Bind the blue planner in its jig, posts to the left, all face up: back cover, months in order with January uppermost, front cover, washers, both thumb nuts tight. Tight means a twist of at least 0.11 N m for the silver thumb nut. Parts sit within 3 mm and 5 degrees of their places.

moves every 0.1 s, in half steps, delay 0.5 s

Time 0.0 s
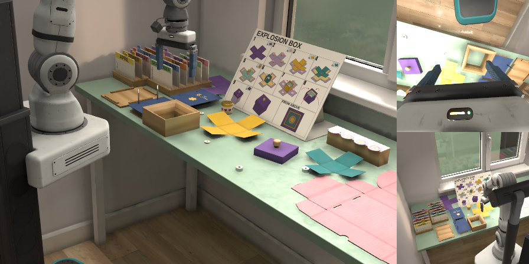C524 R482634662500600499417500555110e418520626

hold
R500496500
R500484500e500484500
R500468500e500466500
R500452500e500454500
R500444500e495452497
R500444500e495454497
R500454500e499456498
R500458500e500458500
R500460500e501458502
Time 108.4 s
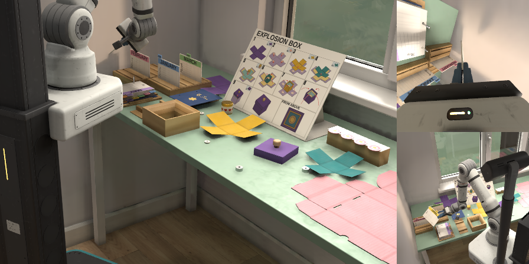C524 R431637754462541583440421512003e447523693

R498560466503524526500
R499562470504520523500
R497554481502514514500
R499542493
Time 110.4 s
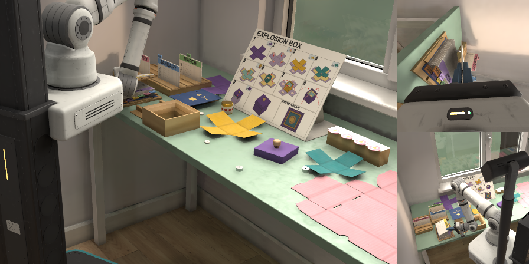C524 R430667740481524595482404521003e459568715

R500500500
R500500500500500500517
hold
hold
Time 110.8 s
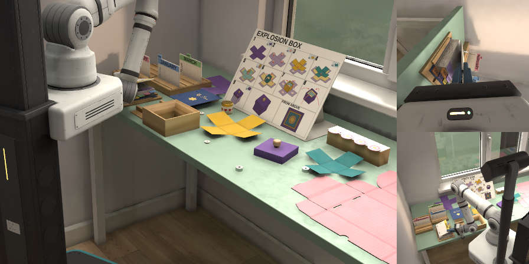C524 R431671740482525595483404522003e459571715

hold
hold
hold
R491500495500494500500
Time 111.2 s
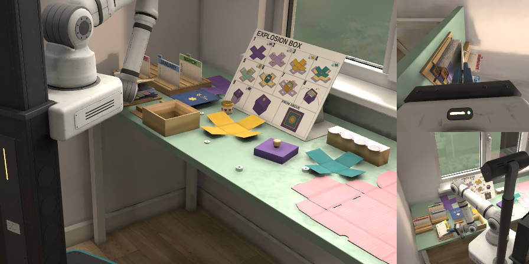C524 R431671740482525595483404522010e459571715

R477500488500488500500
R458500480500478500500
R443496475500470500500
R437478471500466500500
R446458475502470499500
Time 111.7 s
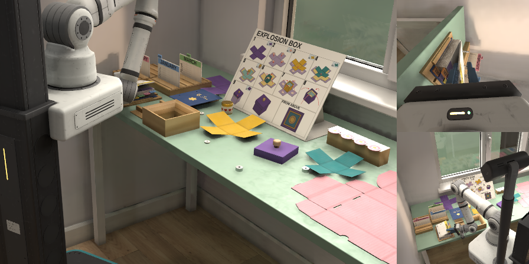C524 R430671740481525595482404522020e459571715

R481440493501474492500
R516432513500476482500
R543442527500476474500
R552462532499474470500
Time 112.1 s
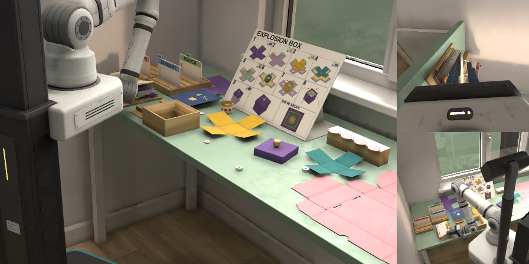C524 R421671736466525591479404519020e460570715

R557474534499474467500
R559474534500474466500
R558474532500476469500
R559476534500476469500
